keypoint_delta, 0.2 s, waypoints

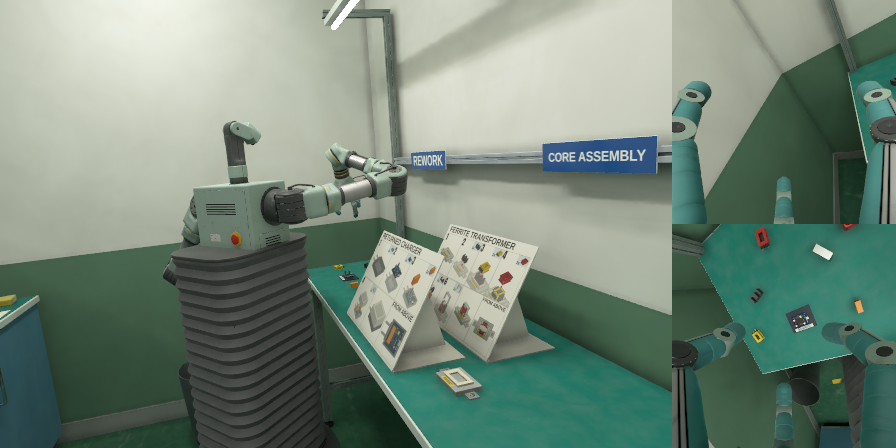R 41 223 1745, 15 94 29, -66 32 -69, 83, tips 0 -50 147, 43 25 147, -43 25 147. L -338 250 1996, 82 7 57, 56 5 -82, 142, tips 0 82 147, 71 -41 147, -71 -41 147. Base. Camera 520, -1 16 99, 100 9 0

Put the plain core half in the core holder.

R499499499500500500500501501t500500500i500500500m500500500 L499500499500499501500499501 B515500529
